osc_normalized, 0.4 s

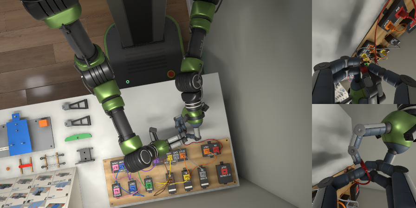R 509 91 130, -23 93 -27, -4 27 96, 0, tips 0 -7 126, 12 10 132, -12 -3 126. L 502 90 115, 57 -31 -76, 79 45 41, 15, tips 0 18 129, 12 -15 130, -12 -14 131. Base. Camera 461 -22 1401, -7 2 -100, 18 98 0

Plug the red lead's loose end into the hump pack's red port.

[0.000, 0.000, 0.000, 0.000, 0.000, 0.000, 1.00, 0.000, -0.019, 0.020, 0.000, 0.018, 0.014, 0.000, 0.014, 0.016, 0.004, 0.017, 0.001, 0.053, -0.023, -0.101, 0.73, 0.000, 0.000, 0.000, 0.000, 0.000, 0.000, 0.000, 0.000, 0.000, 0.000, 0.000, 0.000]
